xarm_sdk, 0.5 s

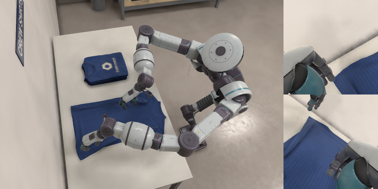R 738 -24 127, 0 -1 -100, 100 4 0, 34, tips 21 31 153, 30 85 155, 6 85 154. L 1038 199 126, -1 -1 -100, -100 -5 1, 36, tips 22 -30 153, 30 -86 155, 6 -86 154. Base. Camera 980 808 1509, -21 -53 -82, -96 29 6
right.set_servo_cartesian([738.4, -24.2, 127.5, -179.9, 0.4, 92.3])
right.set_gripper_position(244)
right.move_thumb(21.4, 30.8, 153.0)
right.move_index(29.5, 85.3, 154.6)
right.move_middle(6.1, 85.3, 154.2)
left.set_servo_cartesian([1038.3, 199.3, 125.9, 179.7, -0.5, -87.1])
left.set_gripper_position(257)
left.move_thumb(21.5, -29.9, 153.2)
left.move_index(29.6, -86.3, 155.1)
left.move_middle(6.1, -86.3, 154.4)
base.move(0.0, 0.0, 0.0)

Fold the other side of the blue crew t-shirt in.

right.set_servo_cartesian([695.5, 29.4, 106.4, -179.6, 0.3, 95.7])
right.set_gripper_position(250)
right.move_thumb(21.3, 30.6, 153.1)
right.move_index(29.5, 84.6, 154.3)
right.move_middle(5.1, 85.3, 154.2)
left.set_servo_cartesian([1070.2, 198.9, 97.8, 179.8, -0.3, -82.1])
left.set_gripper_position(258)
left.move_thumb(21.8, -29.8, 153.4)
left.move_index(29.6, -86.2, 155.2)
left.move_middle(6.0, -86.6, 155.0)
base.move(0.1, 0.0, 0.0)
